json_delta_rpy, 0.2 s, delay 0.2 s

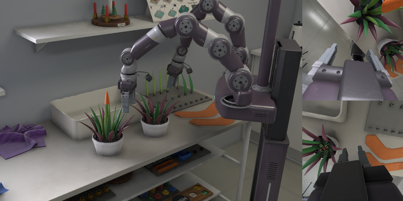R 402 -225 225, 21 -6 -98, -33 -94 -1, 33. L 523 238 283, 0 0 -100, 0 -100 0, 94. Base. Camera 143 1649 922, 18 -90 -39, -98 -20 2

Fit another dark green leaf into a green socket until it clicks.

{"right": {"position": {"x": -17.7, "y": -47.1, "z": 0.5}, "rotation": {"roll": -0.4, "pitch": 0.3, "yaw": -2.9}, "grip": 0.39}, "left": {"position": {"x": 0.0, "y": -0.3, "z": 0.1}}}
